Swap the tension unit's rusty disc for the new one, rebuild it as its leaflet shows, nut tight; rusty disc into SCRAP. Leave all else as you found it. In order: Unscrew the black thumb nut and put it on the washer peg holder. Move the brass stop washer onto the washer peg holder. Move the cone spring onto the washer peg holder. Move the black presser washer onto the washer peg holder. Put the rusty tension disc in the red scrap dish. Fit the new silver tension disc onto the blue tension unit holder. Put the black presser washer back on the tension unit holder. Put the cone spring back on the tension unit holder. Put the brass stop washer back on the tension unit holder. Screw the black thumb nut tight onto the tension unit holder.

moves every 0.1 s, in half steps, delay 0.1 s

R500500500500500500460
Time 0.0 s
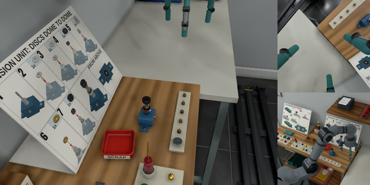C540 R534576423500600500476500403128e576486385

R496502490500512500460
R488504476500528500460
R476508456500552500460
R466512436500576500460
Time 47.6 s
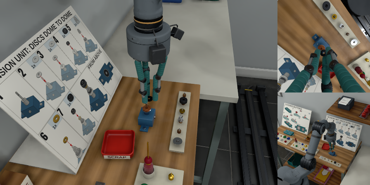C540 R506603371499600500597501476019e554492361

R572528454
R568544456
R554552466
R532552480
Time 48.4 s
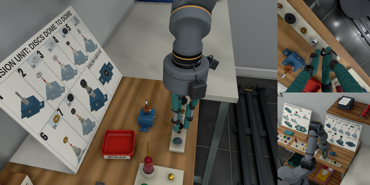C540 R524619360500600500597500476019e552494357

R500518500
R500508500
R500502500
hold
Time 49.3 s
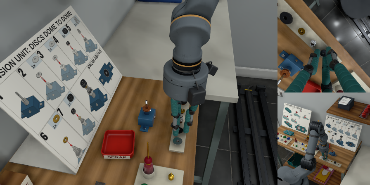C540 R524622360500600500597500476026e550495357

hold
hold
R500490500
R500472500
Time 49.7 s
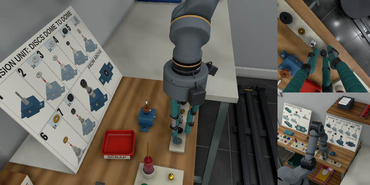C540 R524621360500600500597500476029e551494357

R494454504500500500506
R486446510
R470446520
R450448532
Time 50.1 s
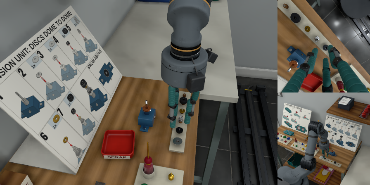C540 R521610362500600500597500476035e557490358

R434458542
R426470548
R430486544
R446502534
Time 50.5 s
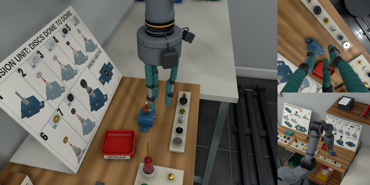C540 R508603371500600500597500476035e554492361

R466522522
R486540510
R496546502
R500540498
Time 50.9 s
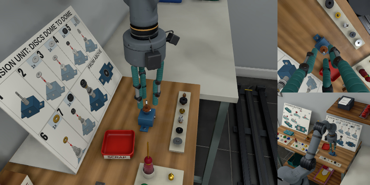C540 R502610375501600500597499476035e546500364

R500524498
hold
hold
hold
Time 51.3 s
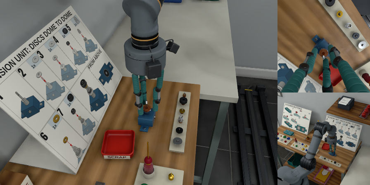C540 R502613374500600500597500476035e545501364

hold
R500500500500500500482
hold
hold
hold
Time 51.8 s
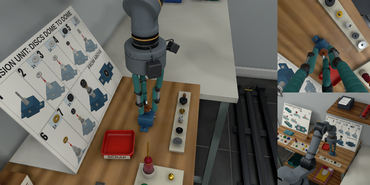C540 R502613374500600500597500476027e545501364

hold
hold
hold
R500500500500500500490
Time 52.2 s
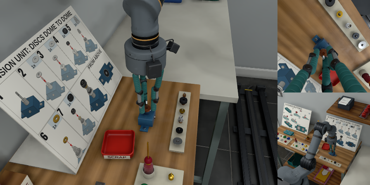C540 R502613374500600500597500476024e545501364

R500496500
R500486500
R500476500
R500472500
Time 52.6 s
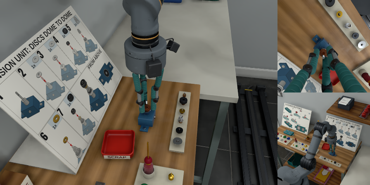C540 R502611374500600500597500476024e547499364

R500476500
hold
R500498500
hold
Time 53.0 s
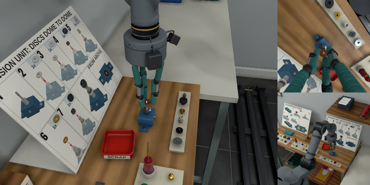C540 R502607374500600500597500476024e548498364

hold
R500484500
R496472496
R482474478
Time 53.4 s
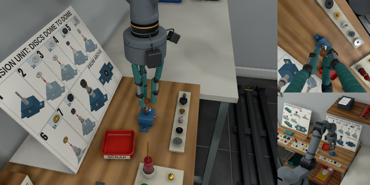C540 R501605374500600500597500476024e548498364

R464488456
R446504438
R438516428
R438530428
